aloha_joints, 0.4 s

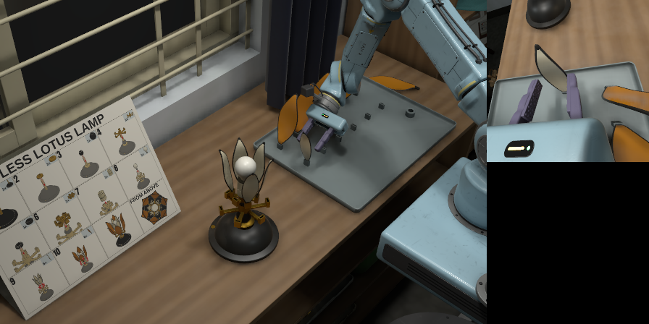R joints 21 64 6 101 39 73 -2, 530 19 82, -4 87 -50, 100 4 -1, 43. Torso joints 531. Base. Camera -202 1042 1139, 50 -55 -67, -73 -69 2
[0.375, 1.122, 0.104, 1.766, 0.672, 1.276, -0.033, 0.59, 0.531, 0.000, 0.000, 0.000]

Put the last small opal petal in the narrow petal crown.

[0.333, 1.089, 0.072, 1.778, 0.694, 1.228, 0.009, 0.59, 0.531, 0.000, 0.000, 0.000]
